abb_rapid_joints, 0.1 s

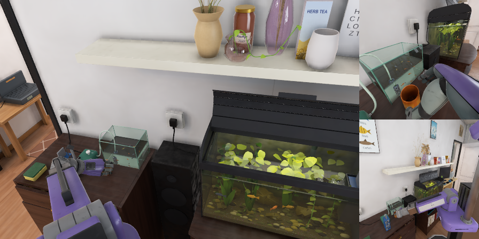R joints -6 69 61 -57 -71 158, 633 -113 77, 60 -30 -74, -45 -89 0, 72, tips 15 4 122, 21 91 122, 4 91 123, -12 91 120, -28 91 103. Torso joints 687. Camera -392 -76 980, 74 -34 -58, -45 -89 -6
MoveAbsJ [-5.8,69.4,60.5,-57.1,-71.1,158.3], vmax, fine, tool0;
g_MoveTo 71.8;
Set_thumb [15.1,3.9,122.4];
Set_index [21.0,90.6,122.5];
Set_middle [4.0,91.0,123.0];
Set_ring [-12.4,91.3,119.6];
Set_little [-28.0,91.2,103.5];
Set_torso [686.8];

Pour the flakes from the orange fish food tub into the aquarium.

MoveAbsJ [-4.7,67.9,80.0,-57.8,-69.5,159.1], vmax, fine, tool0;
g_MoveTo 70.1;
Set_thumb [15.1,4.8,122.4];
Set_index [21.0,89.8,122.5];
Set_middle [4.0,90.0,123.0];
Set_little [-28.3,91.2,103.7];
